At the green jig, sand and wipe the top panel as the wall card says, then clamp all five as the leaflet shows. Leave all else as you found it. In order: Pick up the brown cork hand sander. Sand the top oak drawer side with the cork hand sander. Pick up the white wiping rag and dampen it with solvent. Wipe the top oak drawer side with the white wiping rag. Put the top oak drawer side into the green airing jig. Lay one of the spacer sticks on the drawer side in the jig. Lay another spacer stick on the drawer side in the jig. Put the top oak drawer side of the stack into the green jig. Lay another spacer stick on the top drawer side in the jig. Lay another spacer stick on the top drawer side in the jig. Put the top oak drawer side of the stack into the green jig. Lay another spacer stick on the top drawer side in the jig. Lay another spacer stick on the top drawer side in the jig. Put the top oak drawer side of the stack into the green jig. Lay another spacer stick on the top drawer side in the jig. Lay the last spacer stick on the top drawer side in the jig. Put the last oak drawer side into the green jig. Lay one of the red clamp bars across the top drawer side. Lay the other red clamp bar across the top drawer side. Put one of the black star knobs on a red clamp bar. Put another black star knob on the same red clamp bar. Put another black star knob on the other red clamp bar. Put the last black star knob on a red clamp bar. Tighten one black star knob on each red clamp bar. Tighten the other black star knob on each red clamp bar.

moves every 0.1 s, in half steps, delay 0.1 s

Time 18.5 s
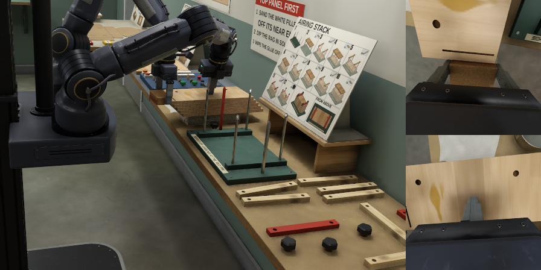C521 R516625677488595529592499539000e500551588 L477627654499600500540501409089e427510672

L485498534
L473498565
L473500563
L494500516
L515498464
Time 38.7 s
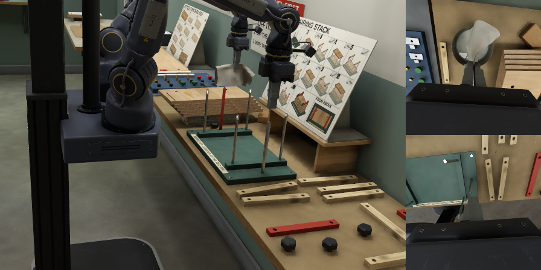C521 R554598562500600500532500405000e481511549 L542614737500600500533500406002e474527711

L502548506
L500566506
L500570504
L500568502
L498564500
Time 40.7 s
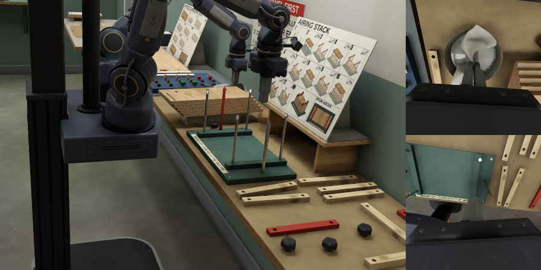C521 R548598581502600504559502419000e480510551 L543631738500600500533500406002e478532713

R455500625506440498500 L490416496
R455500623508442498500 L480420486
R455500623508442498500 L453430465
R456500621506442498500 L425444448500498500500
R455498623506442496500 L409448436500496500500
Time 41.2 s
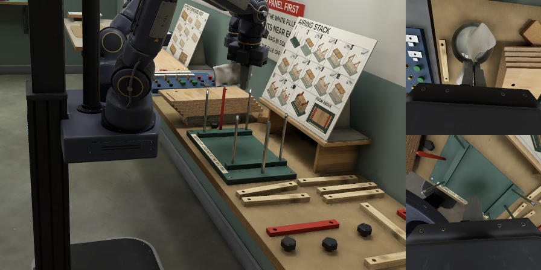C521 R537599613500600510592504461000e489512555 L536611733501600500533500406002e465520708

R458498621508442496500e569522533 L407450434
R458500621508442498500 L405450432498498502500
R460502619508444498500 L405450434498496502500
R460500619508444496500 L405450430
R462500609506448496500 L405452428500496502500
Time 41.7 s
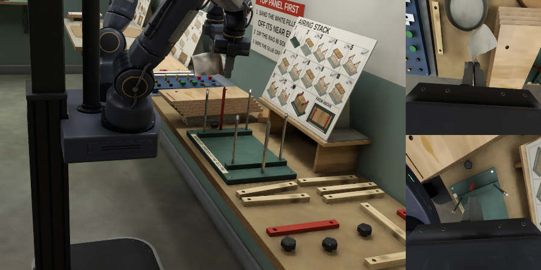C521 R526599645496599514599502513000e506518568 L513598716501600500536500407002e438508703

R468500587506458498500 L410462418
R477500560504472498500 L418476410500496502500
R489498528502486498500 L430492405
L440502407500498500500
L454506423498498500500
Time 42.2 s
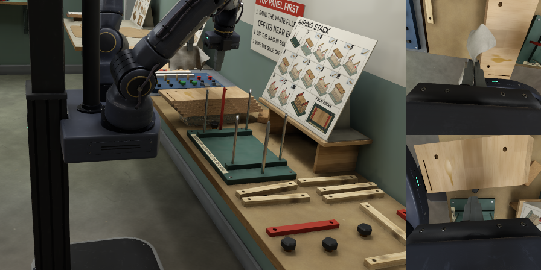C521 R520599662494599515592500540000e513522578 L492592694500600501538500408002e417507702

L469506445
L485504470
hold
hold
hold
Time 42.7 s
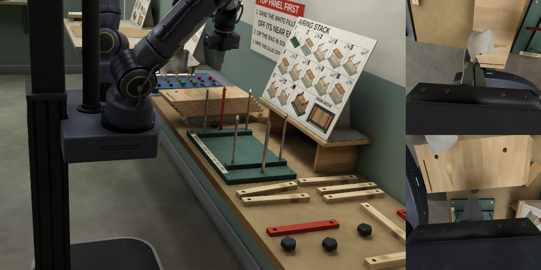C521 R520599662494599516592500540000e513522578 L487593685500600500539500408002e415508702

hold
L498498498
R498500496 L498498496
hold
hold
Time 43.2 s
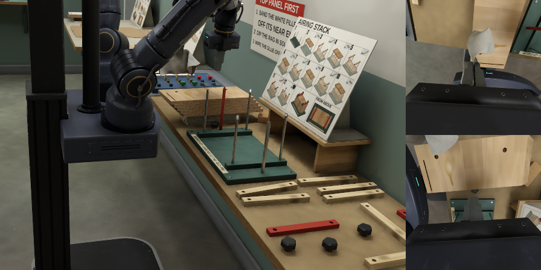C521 R520599662494599516592500540000e513522577 L487593685500600500539500408002e415508702

R500498498
hold
hold
hold
hold
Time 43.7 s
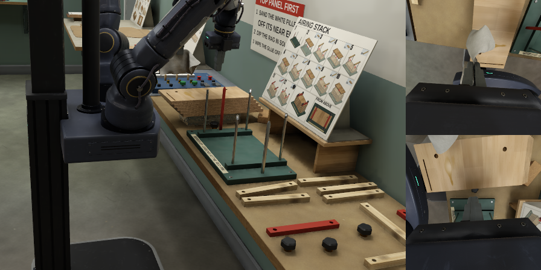C521 R521599661494599516592500540000e513522577 L487593685500600500539500408002e415508702

hold
hold
R510510520508500504500 L510516490
R525524543516500506500 L522536482
R543538565522500510500 L528552481
R550544579526500511500 L524560482
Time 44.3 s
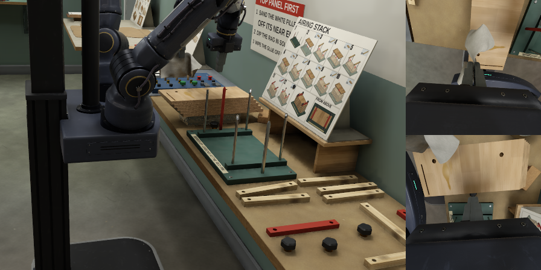C521 R523601666491597521592500540000e516525579 L489597683500600500539500408002e420507702

R546550579526500511500 L516564486
R537550565522502508500 L506562492
R521554542514502504500 L500562496
R508556522e526542517 L498562500
R500554510502500500500e520534512 L498558500
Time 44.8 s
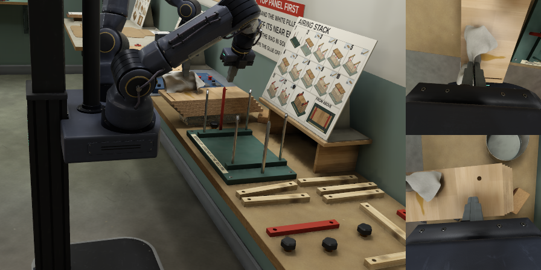C521 R534614683483591538592500539000e528539587 L493613680500600500539500408002e434506699

R498544504502500500500 L498550498
R496532502 L498538498
R498524500 L498528496
R498512498 L508514476
R498512498 L517508454
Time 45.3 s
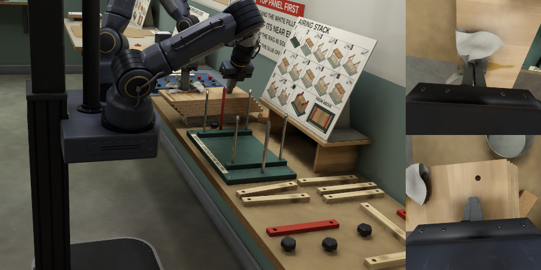C521 R534624685483590540592499539000e531545589 L493625680500600500539500408002e445508698

L525508436
L527508429
R498512498 L529508427
L529508433
L527508469
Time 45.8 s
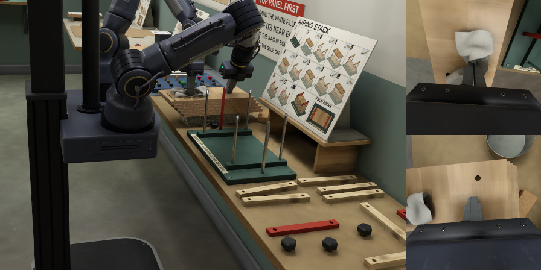C521 R534624685484590540592499539000e531545589 L500625664500600500539500408002e455509690

L518508512
L499508548
L481508568
L466508575
L467508569
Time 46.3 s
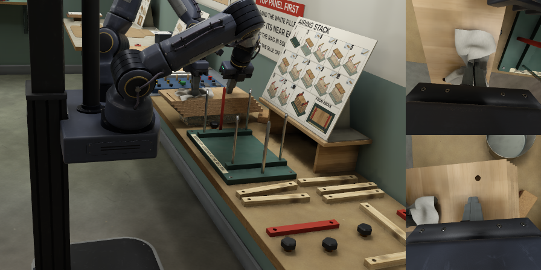C521 R534624685483590540592499539000e531545589 L501625671501600499539499408002e451509695

L477508542
L492508510
L509508474
L519508444
L527508427
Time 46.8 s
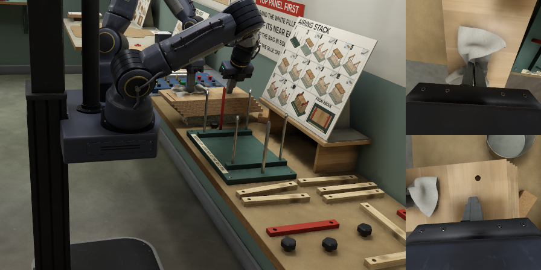C521 R534624685483590540592499539000e531545589 L499625676500600500539500408002e450508696

L525508427
L505508446
L485508470
L470508511
L463508549
